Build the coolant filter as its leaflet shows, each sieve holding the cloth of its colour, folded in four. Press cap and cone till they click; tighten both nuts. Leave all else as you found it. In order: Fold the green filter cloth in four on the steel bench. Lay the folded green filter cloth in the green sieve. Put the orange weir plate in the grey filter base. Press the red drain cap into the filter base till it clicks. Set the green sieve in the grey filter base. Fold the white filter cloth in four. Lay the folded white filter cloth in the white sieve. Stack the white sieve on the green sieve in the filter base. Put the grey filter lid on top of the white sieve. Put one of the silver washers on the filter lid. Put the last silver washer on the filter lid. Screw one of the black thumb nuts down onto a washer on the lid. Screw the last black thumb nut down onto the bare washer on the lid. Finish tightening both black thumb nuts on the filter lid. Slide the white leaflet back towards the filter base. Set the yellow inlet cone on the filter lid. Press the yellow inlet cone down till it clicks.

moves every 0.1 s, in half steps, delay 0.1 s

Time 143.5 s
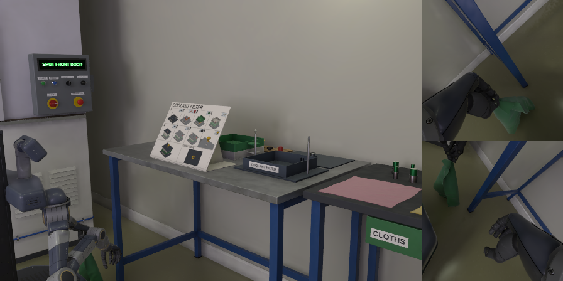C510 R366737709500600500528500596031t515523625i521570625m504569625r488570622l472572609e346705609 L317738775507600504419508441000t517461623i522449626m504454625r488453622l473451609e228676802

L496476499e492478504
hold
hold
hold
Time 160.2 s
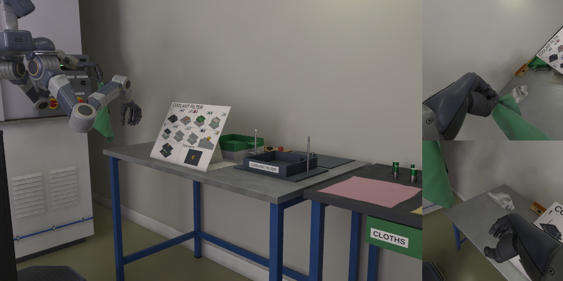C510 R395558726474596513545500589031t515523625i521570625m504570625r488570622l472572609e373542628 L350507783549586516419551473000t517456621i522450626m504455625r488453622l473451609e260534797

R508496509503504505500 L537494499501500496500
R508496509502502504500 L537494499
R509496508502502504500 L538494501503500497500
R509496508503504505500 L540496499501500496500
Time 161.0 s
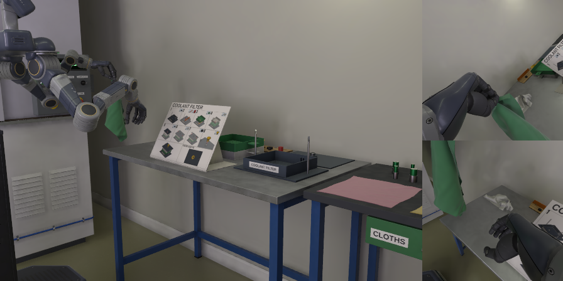C510 R399557730467593518549500587031t515523625i521570625m504569625r488570622l472572609e375541632 L369505784552584517421555474000t517456621i522450626m504455625r488453622l473451609e272531797

R509498508505504504500 L538494501503500497500e523486501
R508496509503504503500 L538494501503500497500e523486501
R506496508502502504500 L535494498501500496500e523490498
L520496498
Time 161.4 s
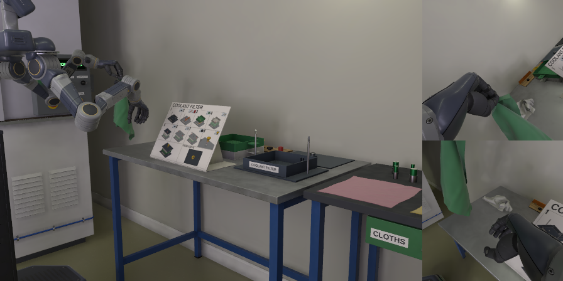C510 R401557732465591521551500586031t515523625i521570625m504570625r488570622l472572609e376541633 L377504784554582518422557474000t517456621i522450626m504455625r488453622l473451609e276528797

R500498500
hold
hold
hold
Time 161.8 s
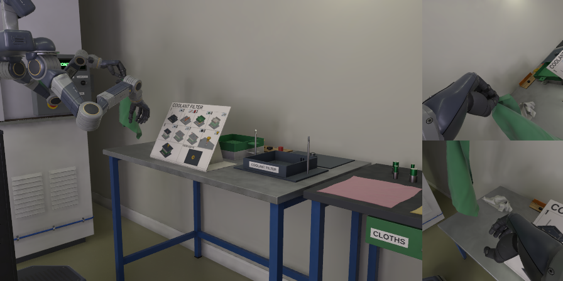C510 R402557732464591521551500586031t515523625i521570625m504569625r488570622l472572609e377541633 L380504784555582518422558474000t517456621i522450626m504455625r488453622l473451609e278528797

L497500500
hold
hold
hold
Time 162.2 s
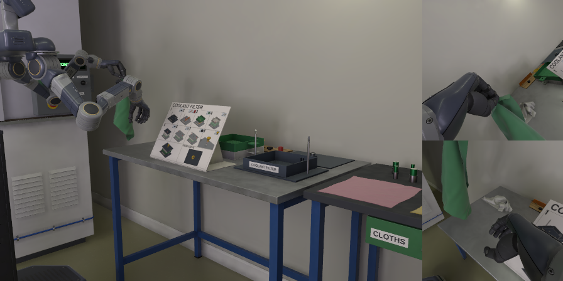C510 R402557732464591521551500586031t515523625i521570625m504570625r488570622l472572609e377541633 L380504784555582518423558474000t517456621i522450626m504455625r488453622l473451609e278528796

L494498501
hold
hold
hold
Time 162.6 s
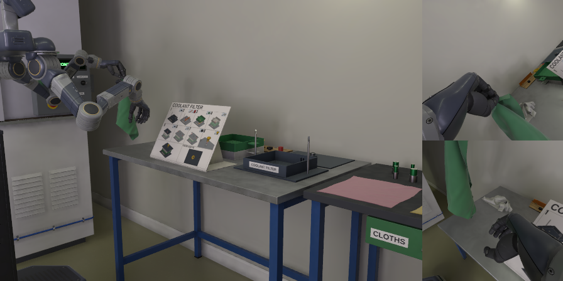C510 R402557732464591521551500586031t515523625i521570625m504570625r488570622l472572609e377541633 L380504784555582518423558474000t517456621i522450626m504455625r488453622l473451609e278528797

hold
hold
hold
hold
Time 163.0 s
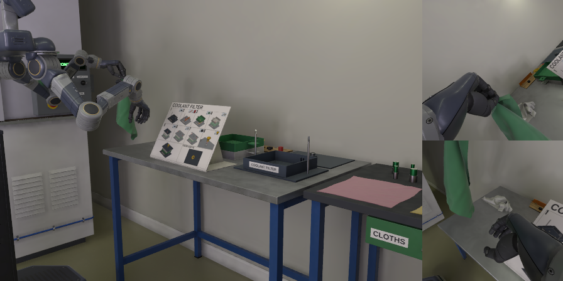C510 R402557732464591521551500586031t515523625i521570625m504570625r488570622l472572609e377541633 L380504784555582518422558474000t517456621i522450626m504455625r488453622l473451609e278528797

hold
hold
hold
hold
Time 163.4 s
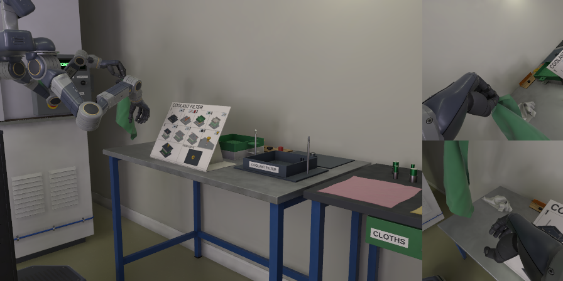C510 R402557732464591521551500586031t515523625i521570625m504570625r488570622l472572609e377541633 L380504784555582518422558474000t517456621i522450626m504455625r488453622l473451609e278528797

hold
hold
hold
hold
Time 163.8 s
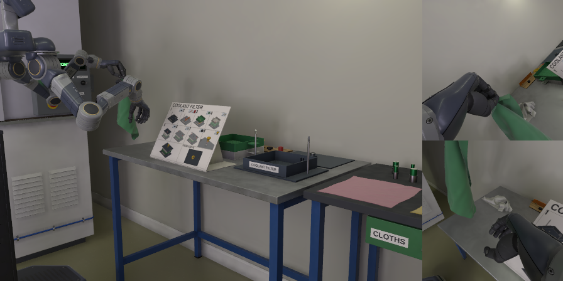C510 R402557732464591521551500586031t515523625i521570625m504569625r488570622l472572609e377541633 L380504784555582518422558474000t517456621i522450626m504455625r488453622l473451609e278528797

hold
hold
R496478507508506509500
R497458516516512518500
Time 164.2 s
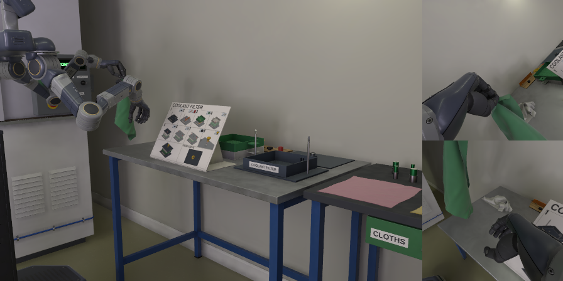C510 R402557732464591521551500586031t515523625i521570625m504570625r488570622l472572609e377541633 L380504784555582518422558474000t517456621i522450626m504455625r488453622l473451609e278528797

R498450519518514522500e505498507
R496452520518514522500e505496507
R496452517516514521500
R496452517516514521500
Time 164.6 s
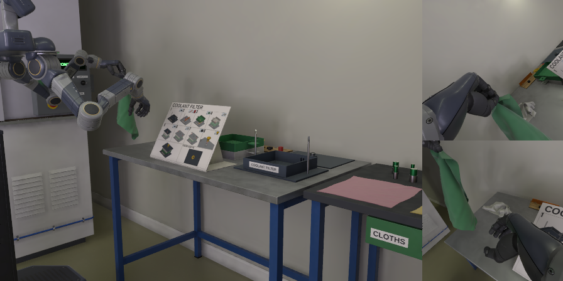C510 R402545737452579538561498579031t515523625i521570625m504570625r488570622l472572609e377541635 L380504784555582518422558474000t517456621i522450626m504455625r488453622l473451609e278528796

R495452519518514522500
R495452519519512521500
R495452519518512520500
R496452520516514521500
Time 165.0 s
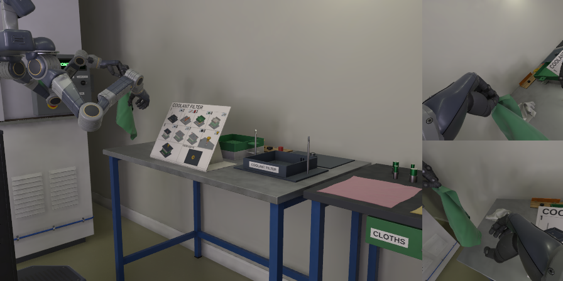C510 R401534742445565553569499573031t515523625i521570625m504569625r488570622l472572609e377542638 L380504784555582518423558474000t517456621i522450626m504455625r488453622l473451609e278528796

R495454525519512521500
R494456526522512518500
R493456528522512518500e497510513
R493454528522512518500e499508514
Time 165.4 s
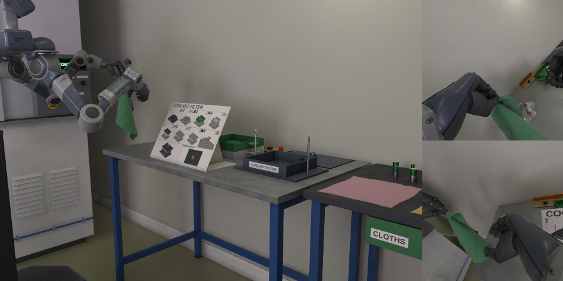C510 R401525747442550565575500567031t515523625i521570625m504570625r488570622l472572609e376544640 L380504784555582518422558474000t517456621i522450626m504455625r488453622l473451609e278528796

R494454529523512516500e496510517
R494456529523510516500
R493456531523510519500
R493458528522512518500
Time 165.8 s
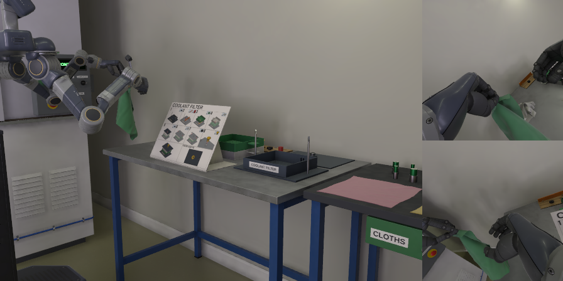C510 R400514754443530576580499560031t515523625i521570625m504570625r488570622l472572609e376546644 L380504784555582518422558474000t517455621i522450626m504455625r488453622l473451609e278528797

R494474516512508510500
hold
hold
hold
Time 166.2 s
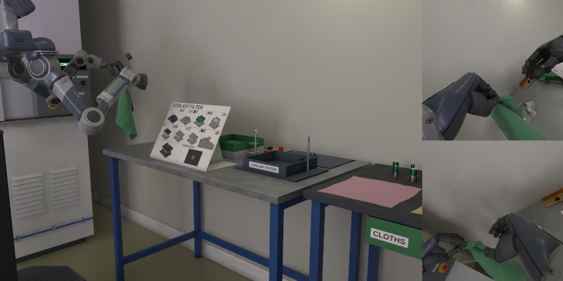C510 R399508759445518582583500556031t515523625i521570625m504569625r488570622l472572609e375548647 L380504784555582518423558474000t517455621i522450626m504455625r488453622l473451609e278528797

hold
hold
hold
hold
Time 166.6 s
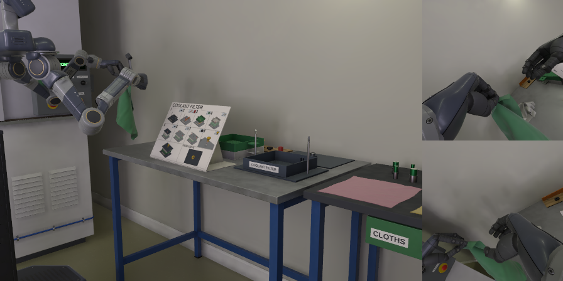C510 R399508759445518582583500556031t515523625i521570625m504570625r488570622l472572609e375548647 L380504784555582518422558474000t517455621i522450626m504455625r488453622l473451609e278528797

hold
hold
R497518495 L498500499500512503500
R498536490497500497500 L497500500502524507500
R499544489 L497496503502528507500
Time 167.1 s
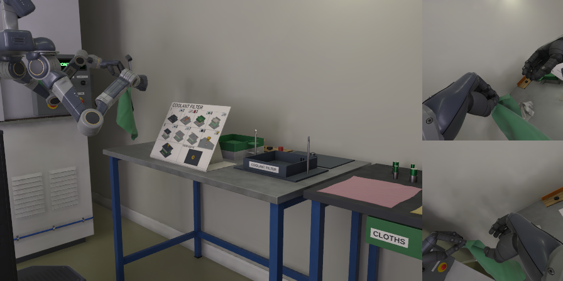C510 R399511758445518582583500556031t515523625i521570625m504569625r488570622l472572609e373549647 L380505784554583515420556479000t517455621i522450626m504455625r488453622l473451609e277528797

R500544490497500497500 L497496503501528506500
R500544490495500496500e479512491 L497498500501530506500
R500544487495500496500 L497498500502530507500
R500544487497500497500 L499498502502528507500
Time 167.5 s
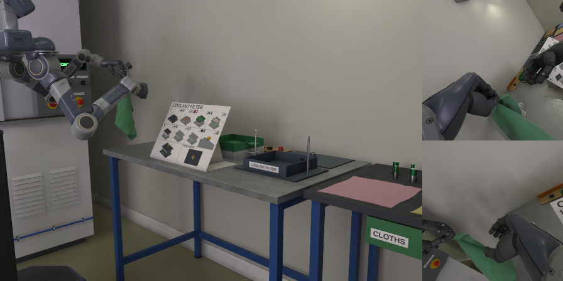C510 R400521756446522581583500556031t515523625i521570625m504570625r488570622l472572609e367553645 L380504784552585504415552499000t517455621i522449626m504455624r488453622l473451609e274525800

R499546489497500497500 L499498502501528506500
R499544489495500496500 L499496502501528506500
R500544487495500496500 L499498502502528507500
R499544489495500496500 L500498500502528507500
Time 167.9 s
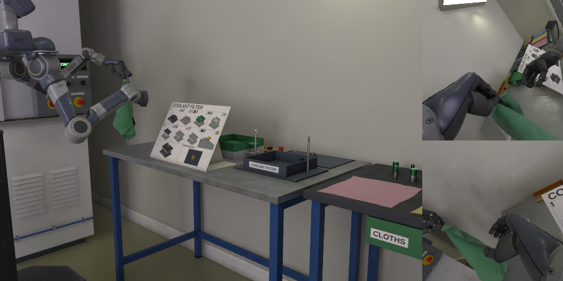C510 R400532753446525581583500555031t515523625i521570625m504570625r488570622l472572609e361556644 L380504784547588495414548518000t517455621i522449626m504455624r488453622l473451609e274521801

R500544490 L498498499501528508500
R502544488496500499500e485506496 L497498500501528508500
R499544489494498498500 L499498502502530507500
R500544487495500496500 L500498500502530507500
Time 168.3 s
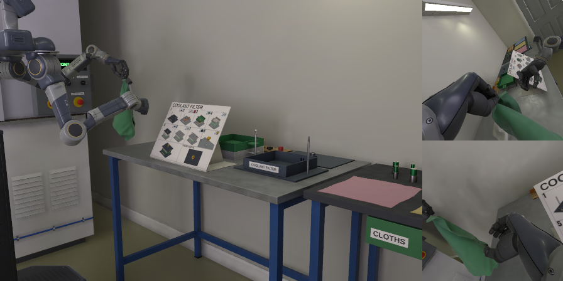C510 R401543751447529579583500556031t515523625i521570625m504570625r488570622l472572609e355559644 L380504784539591485418541539000t518455621i522449626m504456624r488453622l473451609e279516801

R499544489497500497500 L500498500501528506500m501510494
R499544489497500497500 L498498499502528507500
R499544489495500496500 L498498499502528507500e528466497
R499544489 L500498500502528507500
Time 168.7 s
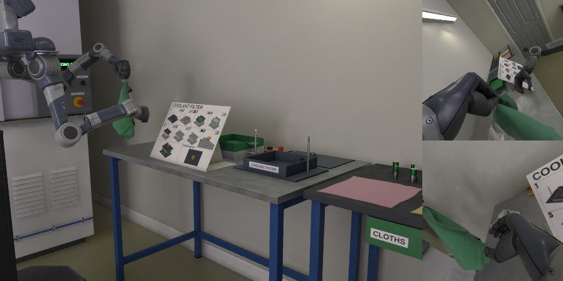C510 R401552749447532579583500556031t515523625i521570625m504569625r488570622l472572609e350561644 L380504784531593479425537555000t518455621i522449626m505456624r488453622l473451609e284512801

R502540488497500497500 L500498500502526507500
R501524493 L498498499500516503500
hold
hold
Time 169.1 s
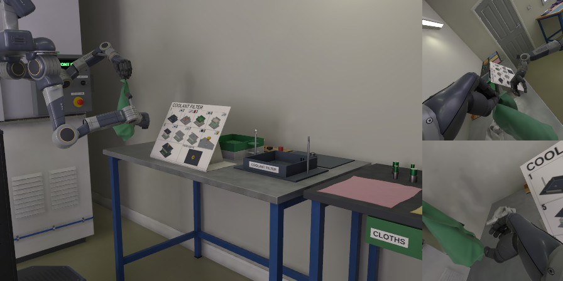C510 R402560747448534578583500556031t515523625i521570625m504569625r488570622l472572609e347563645 L380504784525594476433535566000t518455621i522449626m505456624r488453622l473451609e289506800

hold
hold
hold
hold
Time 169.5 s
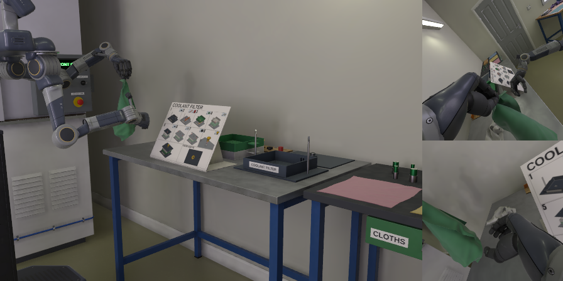C510 R402559747448534578583500556031t515523625i521570625m504569625r488570622l472572609e347563645 L380504784525594476433535566000t518455621i522449626m505456624r488453622l473451609e289506800

hold
hold
hold
hold
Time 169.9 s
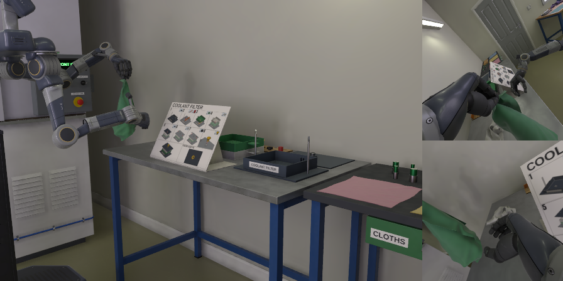C510 R402559747448534578583500556031t515523625i521570625m504570625r488570622l472572609e347563645 L380504784525594476433535566000t518455621i522449626m505456624r488453622l473451609e289506800

hold
hold
hold
hold
